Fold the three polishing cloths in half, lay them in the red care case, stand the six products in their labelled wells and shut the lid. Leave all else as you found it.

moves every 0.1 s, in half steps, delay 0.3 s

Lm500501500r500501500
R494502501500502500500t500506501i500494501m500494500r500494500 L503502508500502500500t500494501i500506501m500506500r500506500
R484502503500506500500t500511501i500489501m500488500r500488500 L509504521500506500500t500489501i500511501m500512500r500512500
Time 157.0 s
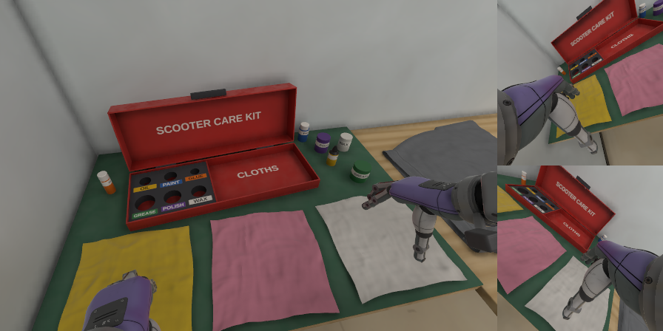C543 R566597313500600500460500592096t515488623i521606624m504606625r487607622e646578291 L469595271500600500540500408096t515512623i521394624m504394625r487393622e452586190

R473506507500508500500t500511501i500488501m500488500r500488500 L516508538500508500500t500488501i500512501m500512500r500512500
R463510508500512500500t500512500i500488500m500488500r500488500 L521512551500512500500t500487500i500512500m500512500r500512500
R459514509500514500500t500512500i500489500m500488500r500488500 L525516555500514500500t500488500i500511500m500512500r500512500
R457516509500514500500t500512500i500490500m500488500r500488500 L526520559500514500500t500488500i500510500m500512500r500512500
R461520508500512500500t500512500i500489500m500488500r500489500 L523524555500512500500t500489500i500511500m500511500r500511500
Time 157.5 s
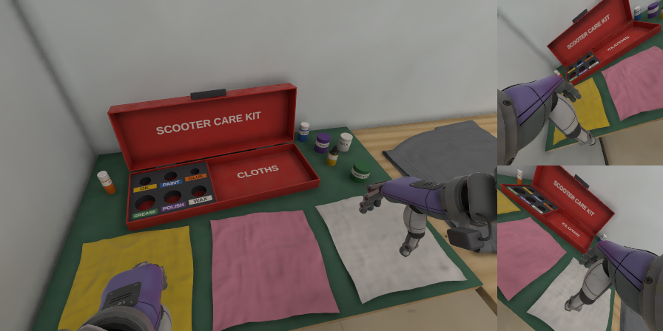C543 R562598314500600500464500593079t515500624i521593626m504594625r488594622e643578292 L472596277500600500536500407078t515500624i521407626m504407625r488406622e452586194

R461524508500512500500t500506500i500497500m500499500r500495500 L523528553500512500500t500488499i500506499m500502499r500505500
R461528508502512500500t501520497i500489499m500495499r500496500 L523530553502512500500t500501500i500501500m500502500
R461532508502512500500t500501500i500498500m500497500 L523534553502512500500t500499500i500501500m500503500r500502500
R463536508500510500500t500507499i500493499m500495499 L520538549502510500500t501487498i500509499m500505499
R465538508500508502500t499493501i500503500m500499500 L518540546500508500500t500499500i500502500m500502500
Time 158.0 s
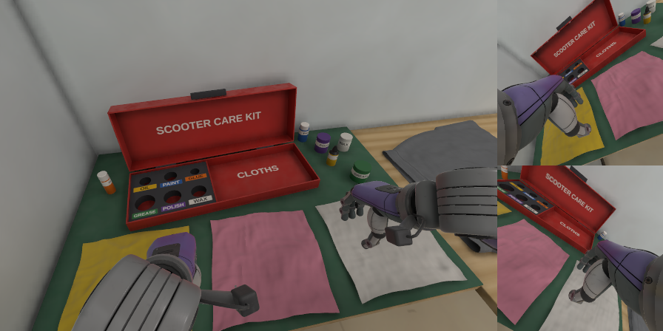C543 R552603316500600500476500597048t515516624i521579626m504580625r488578622e631578295 L478602291500600499524499403045t515481624i521423625m504421625r488422622e455589206

R466542506500506502500 L517544544500508500500
R469546507500506500500 L517546542e512512522
R471550507500506500500i500501500 L514552538502504502500e511516520
R472550505 L510552535
R478552504 L509556529500502500500
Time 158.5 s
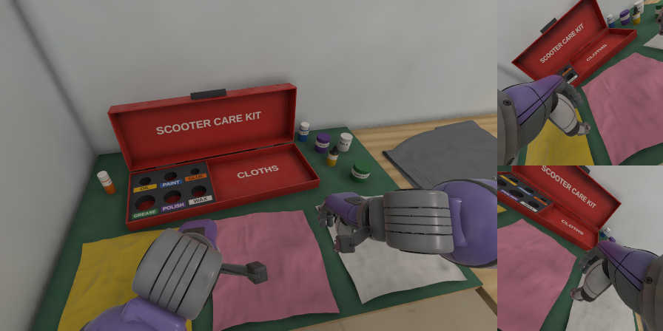C543 R542613318500600500483500599042t515519624i521576625m504576625r488577622e621582297 L483612304500600499516499401042t515481624i521424625m504424625r488423622e459593215

R483552505 L508552521
R488548504 L505548515
R492534501 L502534510
R496520499 L501520504
hold
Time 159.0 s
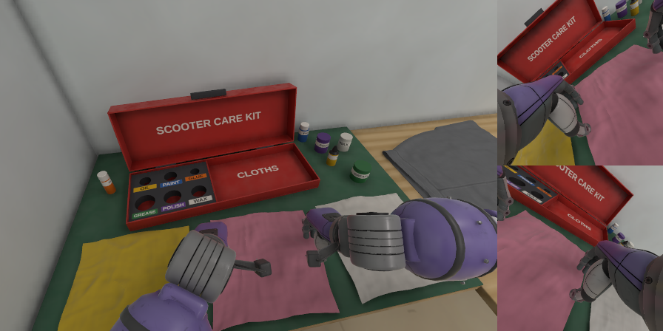C543 R536626320500600500485500599043t514518624i521576625m504576625r488576622e615588297 L486626311500600499514499401044t515483624i521424625m504424625r488423622e463599220

R500502500
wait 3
R500502500 L500502500
R500504500 L500504500
R500506500 L500506500
R500506500 L500506500
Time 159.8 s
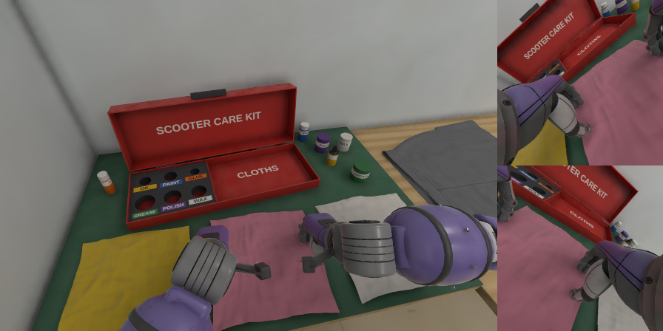C543 R535630320500600500485500599043t514518624i521576625m504576625r488576622e615591297 L486630312500600500515500401044t515483624i521424625m504424625r488423622e463601220

R500506500 L500506500
R500506500 L500506500
R500506500 L500506500
R500508500 L500506500
R500508500 L500506500
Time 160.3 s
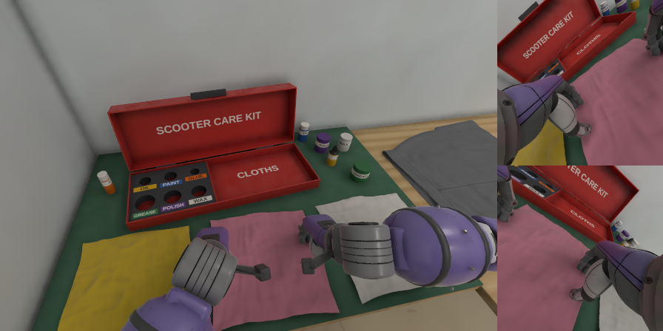C543 R535631320500600500485500599043t514518624i521576625m504576625r488576622e615591297 L486631312500600500514500401044t515483624i521424625m504424625r488423622e463602220

R500506500 L500508500
R500506500 L500508500
R500506500 L500506500
R500508500t501500500 L500508500
hold
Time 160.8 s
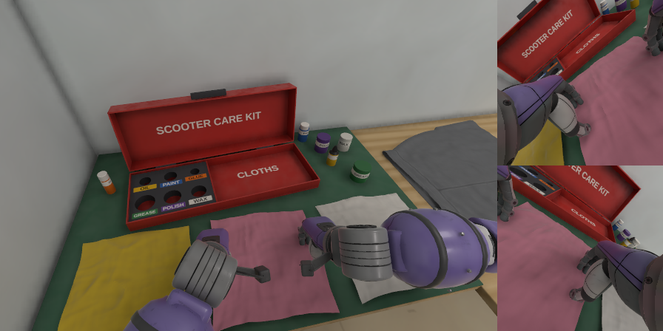C543 R535633320500600500485500599043t514518624i521576625m504576625r488576622e615592297 L486633312500600500514500401044t515483624i521424625m504424625r488423622e463603220

Rm500501501
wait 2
Rt501502500i500498500m500499500r500498500 Lt500498500i500502500m500502500r500502500
Rt501512498i500494499m500497499r500494500 Lt501492499i500505499r500506500
Rt502524495i500487498m500494499 Lt502478496i500512498m500506499
Rt503532491i499485497m500491498 Lt503466489i499520495m500510497r500504500
R500506502t503529490i499485496m500489498r500496500 Lt503469489i499518495m500513497r500504500
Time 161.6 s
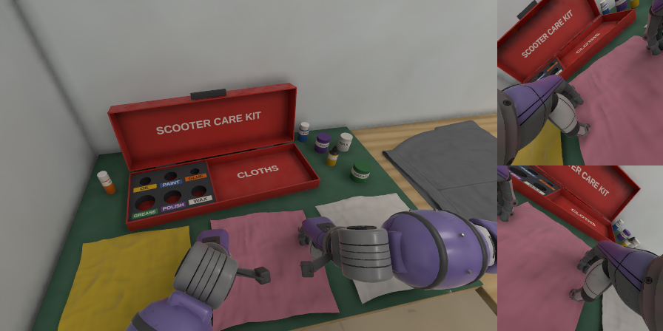C543 R535633319500600500485500599043t514518624i521576625m504576625r488576622e615593297 L486633312500600500515500401044t515483624i521424625m504424625r488424622e463603220

Rt501511496i500492498r500494500 L502506498t498517504i500492502m500501501r500498500
Rt499496503i500499501m500493500r500493500 L502504498i501486504m500496503
R500500500500500500500t499493504r500494500 L500500500500500500500m500494503r500497500
Rt500496503i500498500m500497500r500495500 Li501491502m500494503
Rt500500501i500497500m500496500r500496500 Lt500507501i501493501m500494502
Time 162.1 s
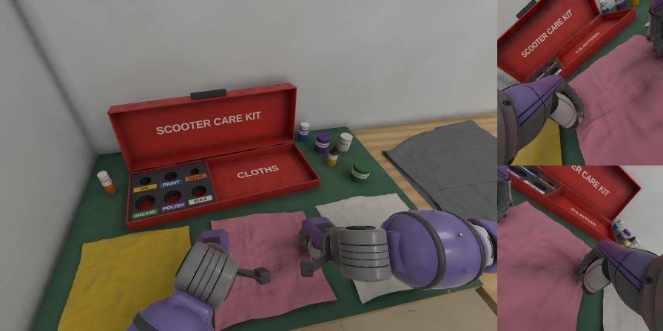C543 R535634320500600500485500599000t517549616i520558622m504565623r488566622e615593297 L486634312500600500515500401013t516463621i520438623m504433623r488429622e463603220

Rt500502500m500496500 Lt500505501i500494501m500494502
Rt500503500i500498500m500496500r500498500 Li500495501m500494502
Rt501509497i500494498m500494499r500498500 Lt500499501i500502501m500500501r500503500
Rt503522489i500486494m500490497r500497500 Lt501491498i500505499m500503499r500506500
R500504500t504527484i499482492m501488496 Lt502476494i499514497m500508498r500506500
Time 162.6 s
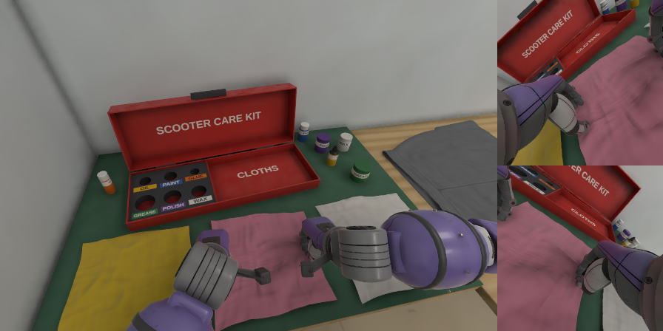C543 R536634320500600501485499599000t516544620i520557623m504561624r488560622e615593297 L486633312500600501514501401034t515477624i521427625m504429625r488428622e463603220

R500506500t504525485i499482492r500498500 Lt503468488i499519494m500511496r500505500
Ri500480491m501490496r500498500 L500506500t499508502i500500501m500498501r500501500
Rt507525484i503479491m500491496r500497500 L500504500m500494502r500496500
R500500500t506526484i502479490m500490496 L500500500i501490503m500492503r500496500
Ri498479490r500498500 Lt500509502i501490502m500493502
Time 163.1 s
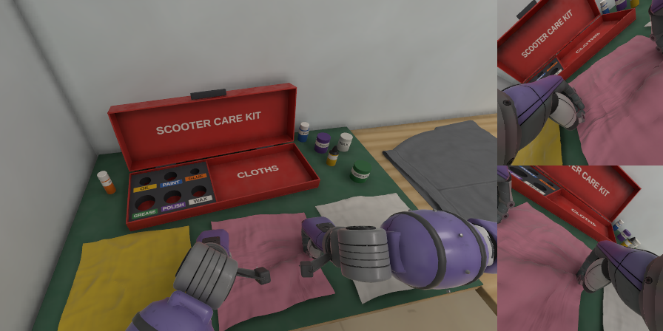C543 R535634320500600501485499599000t513549619i517556623m505555623r488556622e615593297 L486634312500600500514500401000t517453617i520442622m504438623r488435622e463603220

Rr500498500 Lt500506501i501491501
Rt507527483i499479490m501489496 Lt500505501i500492501m499495501
Lt500505501
Rt507528482m500489495r500499500 Lt500500501i500498501m500499501r500502500
Rt507529482i498479490r500498500 Lt500495500i500504500m500504500r500505500
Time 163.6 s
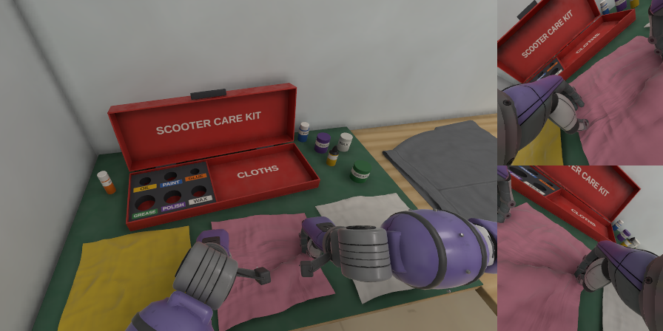C543 R535634320500600500485499599000t514549619i522553624m504555624r488553622e615592297 L486633312500600500514501401028t515474624i521431625m504431625r488431622e463603220

Rm500489495 Lt500494500i500505500m500505500r500505500
Rt507529481i498479489m501488495 L500508500t500493500i500507500m500506500r500505500
Rt507530481 Lt500498500i500506500m500506500r500505500
L498508502t501498499i500507500m500506500r500505500
Rm500488494 L498508502i500507500m500506500r500506500
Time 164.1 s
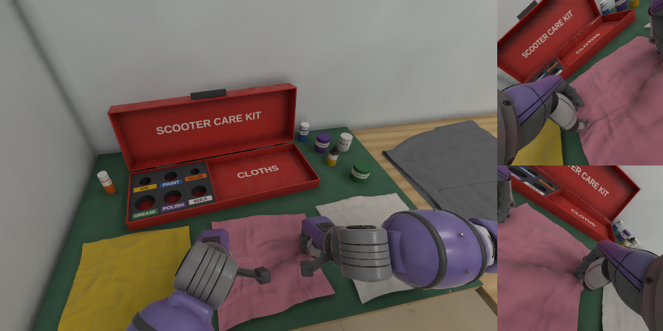C543 R535633320500600501485499599000t514549620i522552624m504554624r488551622e615592297 L486633312500600500514500401026t515474625i521433626m504433625r488436622e463603220

Li500508499m500506499r500506500
Rt507530480 Li500505499m500506500r500506500
Rr500499500 Li500504499m500505500r500506500
Lm500505500r500506500
Lm500506500r500506500
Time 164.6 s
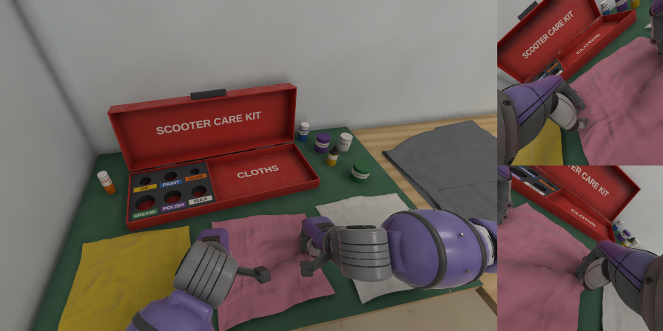C543 R535633320500600501485499599000t513549621i522552624m504554625r488550622e615592297 L486633313500600501515501401016t515471624i522439627m504443625r488445622e463603220

Lm500506500
Lt500495499i499507498m500502499r500501499
Lt502478493i499517494m501505496
Lt504464484i498526489m501509494
Lt505464480i498526487m501510494
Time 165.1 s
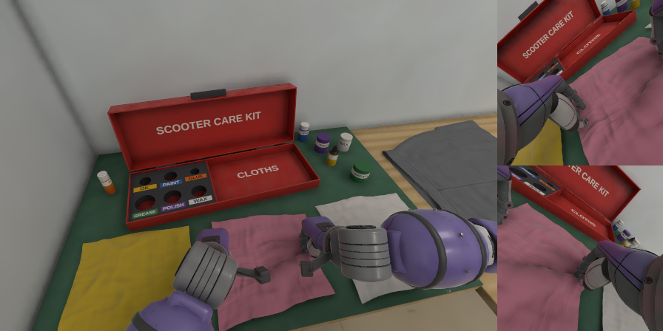C543 R535633320500600501485499599000t513549621i522552624m504554625r487550622e615592297 L486633313500600501515501401011t515471624i522439627m504451626r488453622e463603220

R500500500 L500500500500500500500t499508504i500496501m500499502r500501500
Lt499508505m500497503
Lt499505504i500497501
Lt499501503i500498501
Lt499499501m500499501
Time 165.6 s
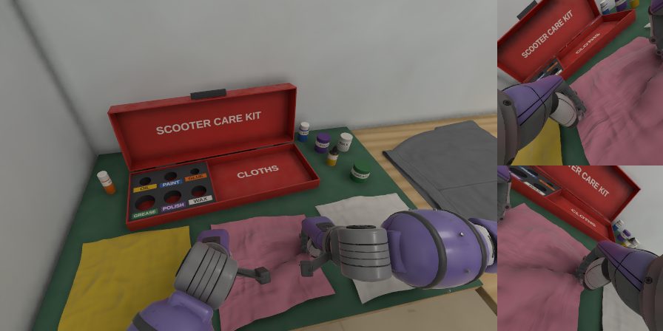C543 R535633320500600500485500599000t513549621i522552624m504554624r488550622e615592297 L486634312500600501515501401000t516456621i521446625m504456623r487453621e463603220

Lt499497501
L500496502t499496500i500499500
L500488500t499501500i500502500m500492500r500492500
L505488495t499511500i500497500m500491499r500489500
Ri498479489 L511492490t499516500i500492500m500487501r500485501
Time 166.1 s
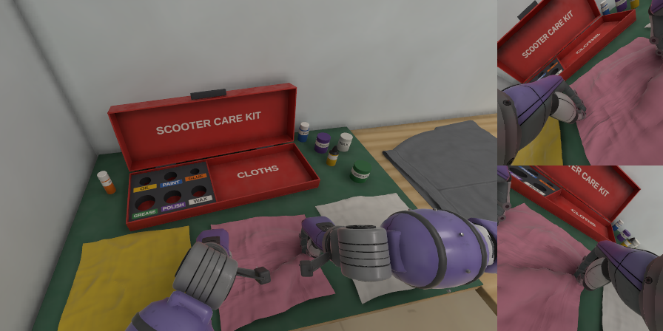C543 R535633320500600500485500599000t513549621i522552624m504554624r488550622e615592297 L486633312500600501515501401000t516457625i521444625m504454625r487453621e463603220

L512496488t499518500i500486500m500485500r500485500
L514500488t500518500i500483500m500485500r500483500
Lt500518500i500483500m500483500r500483500
L504502497t500516500i500485500m500481501r500486501
L500504500m500486500r500488500
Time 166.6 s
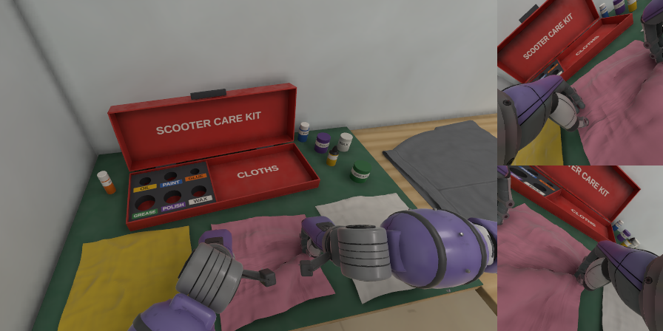C543 R535633320500600500485500599000t512549621i520552624m504554624r488550622e615592297 L488631311500600501515501401023t515473625i521433626m504436625r487434621e463602219

L500506500
hold
Li500499500
hold
hold
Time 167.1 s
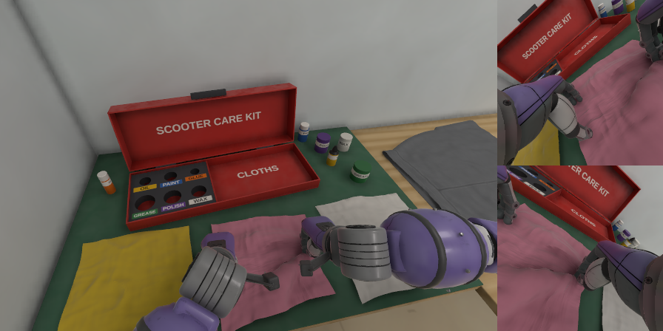C543 R535633320500600500485500599000t512549621i520552624m504554624r488550622e615592297 L489632310500600501515501401061t515491625i521415626m504415625r487414622e462603219

hold
L500504500
L500506500
L500508500
L500510500
L500510500
L500512500
hold
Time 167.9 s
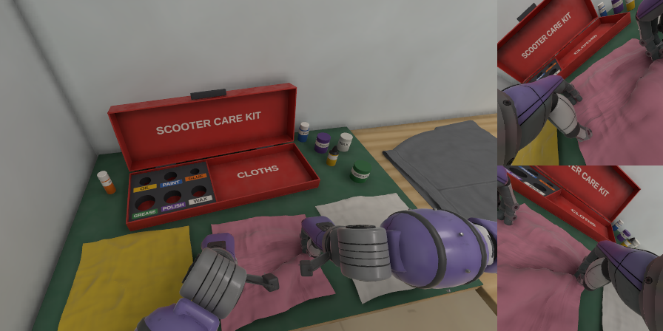C543 R535633320500600500485500599000t512549621i520552624m504554624r488550622e615592297 L489633310500600501515501401062t515492625i521415626m504414625r487414622e462604218

hold
Lt501500500
hold
L500510500m500500501
hold
hold
Lt501499500
L500510498500500500500
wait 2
Lm501499500
hold
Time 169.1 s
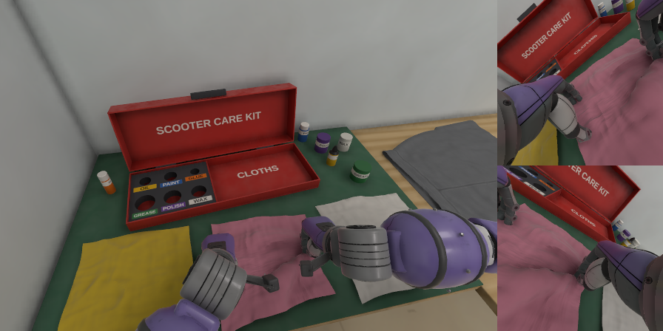C543 R535633320500600500485500599000t512549621i520552624m504554624r488550622e615592297 L489633310500600501515501401063t515492624i521415626m504415625r487414622e463604218

Lt501499500
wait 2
Lt501497500i500501500m500502500r500502500
L500512500t500494500i500504500m500505500r500505500
Lr500505500
L500510500i500504500r500505500
Lt500499500i500505500m500505500r500505500
Li500505500r500505500
L500512500i500505500m500505500r500505500
Li500505500m500505500r500505500
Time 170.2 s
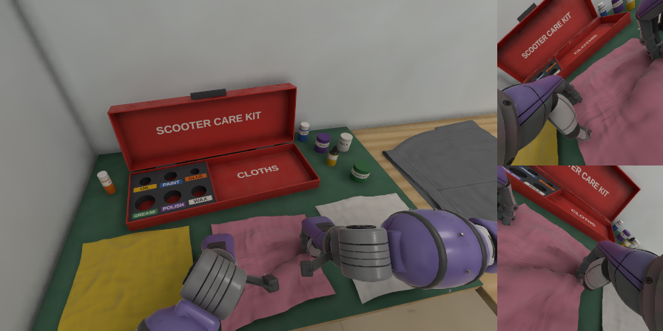C543 R535633320500600500485500599000t512549621i520552624m504554624r488550622e615592297 L489633310500600501515501401060t515492624i521419626m504415625r487420622e462604218

Li500506500m500505500r500505500
Li500506500m500505500r500505500
Li500507499m500505500r500505500
Li500502499m500505500r500505500
Lm500505500r500505500
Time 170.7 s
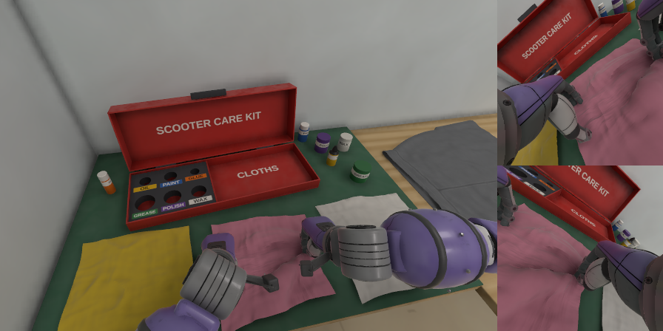C543 R535633320500600500485500599000t512549621i520552624m504554624r488550622e615592297 L489633310500600502515502401058t515494624i521423626m504419625r487428622e463604218

Lt501492500i500503499m500502499r500497500
Lt502474497i499514497m500507498
Lt503458491i499522494m500512497
Lt505451486i499522493m500514497r500501500
L499508504t504462485i500518494m500514497r500507500
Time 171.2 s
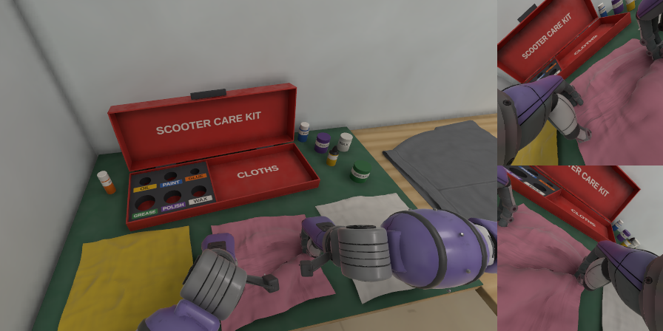C543 R535633320500600500485500599000t512549621i520552624m504554624r488550622e615592297 L489633310500600501514502401052t514492624i521429625m504422625r487432622e462604218

Lt503480491i500514496m500513498r500510500
L500506498t503479490i499517495m500510499r500509500
L500508500t503477488i498519493m500509498r500508500
Lt503475487i497520492m501510498r500507500
L500510498t503473485i498521490m501511497r500506500
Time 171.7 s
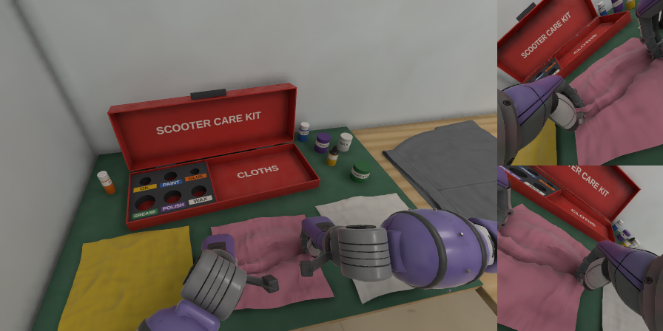C543 R535633320500600500485500599000t512549621i520552624m504554624r488549622e615592297 L489634310500600501515501401000t517459619i522446622m504440622r487438622e463604218

Lt504471484i498522490m501510497r500505500
Lt504470483i498523489m500511496r500505500
Lt504469483i498524489
Lt504468483i497525488m500511496r500503500
Lt505467482m501511496r500502500
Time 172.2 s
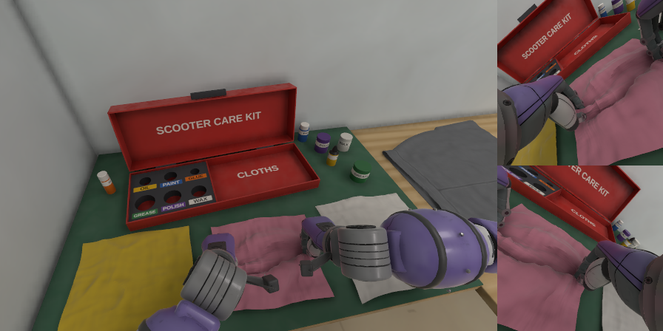C543 R535633320500600500485500599000t512549621i520552624m504554624r488549622e615592297 L489634310500600502514502401000t516460621i521448624m505444623r487448622e463604218

Li497527487m501511496r500503500
Lt504466480i497528486m501512495
Lt504464480
Li496528485m500513494
Lt505463479
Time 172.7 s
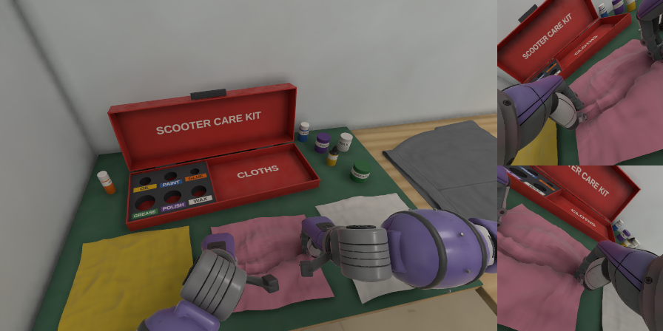C543 R535633320500600500485500599000t512549621i520552624m504554624r488549622e615592297 L489633310500600502515502401000t517461622i521449626m505447624r487453622e462604218

Lt505462478i496528484
hold
hold
R500496502 L502508498
R500490502 L502502498
R500482500 L502492498496500499500
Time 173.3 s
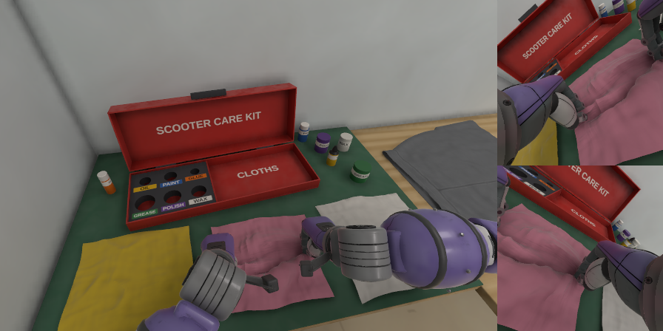C543 R535633320500600500485500599000t512549621i520552624m504554624r488549622e615592297 L489634310500600502515502401000t517461623i522450626m509449624r487453622e462604218

R500476500 L502482498
R500474500 L500472500498500500500
R500474500 L500472500498500500500
R498476500 L502474500
R498476500 L500474500498500500500
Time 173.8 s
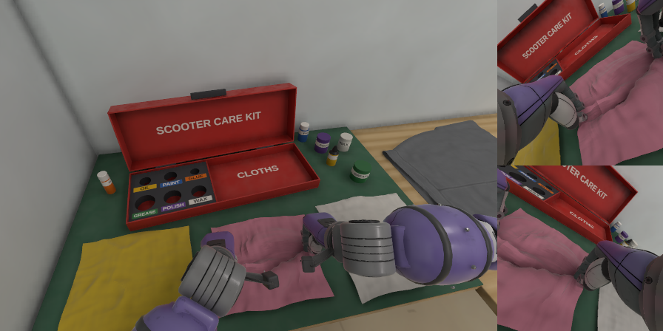C543 R535629320500600500485500599000t512549620i520551624m504554624r488549622e615591297 L489631310500600500515500401000t517461623i522449626m509448625r487453622e463603219

R500482500 L500478502
R500488500 L500486502
R500494500 L500494500
hold
hold
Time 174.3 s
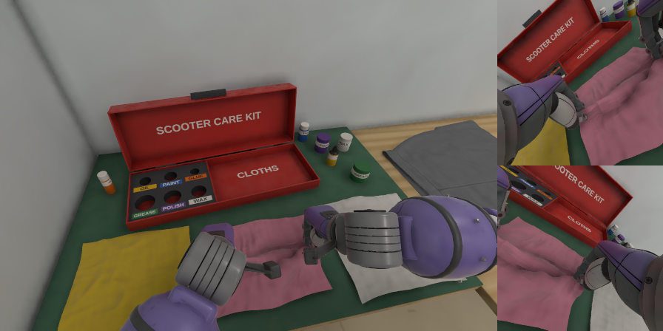C543 R535624320500600500485500599000t512549620i520551624m504554624r488549622e614587297 L489625310500600499515499401000t517461623i522449626m509448625r487453622e463600221

hold
R500492500 L500492500
R502482500 L498482500
R502472500 L498470500
R500466502 L500462500
R500462500 L502460500
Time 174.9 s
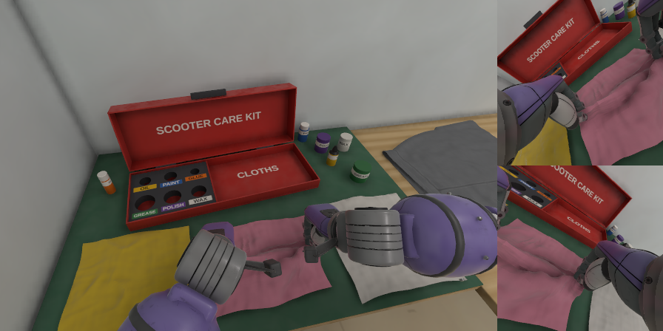C543 R535622320500600500485500599000t512549620i520551624m504554624r488549622e614587297 L489623310500600499515499401000t517461623i522449626m509448625r487453622e463599221

R500460500 L500460500
R500460500 L498460500
R500462500 L500458500
R502462500 L500460498e500474502
R502462500 L500460500
